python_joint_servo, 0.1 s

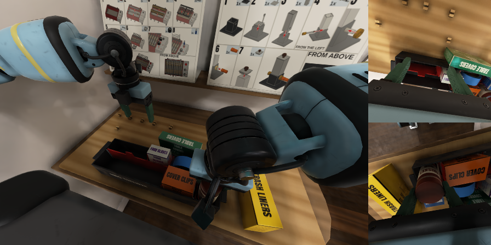R joints 142 13 -101 125 -80 75 -71, 336 -8 143, 12 1 -99, -1 100 0, 55. L joints 145 55 -106 112 -74 90 55, 461 272 196, 0 0 -100, 0 -100 0, 82. Torso joints 391. Base. Camera 198 25 478, 68 22 -70, 30 -95 0
right.servo_j([2.482, 0.234, -1.763, 2.188, -1.395, 1.301, -1.248])
right.gripper.move(0.055)
left.servo_j([2.533, 0.957, -1.846, 1.959, -1.283, 1.578, 0.964])
left.gripper.move(0.082)
torso.move(0.391)
base.move(0.000, 0.000, 0.000)

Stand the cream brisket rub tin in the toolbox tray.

right.servo_j([2.466, 0.225, -1.795, 2.198, -1.431, 1.277, -1.229])
right.gripper.move(0.046)
left.servo_j([2.535, 0.957, -1.845, 1.959, -1.282, 1.580, 0.965])
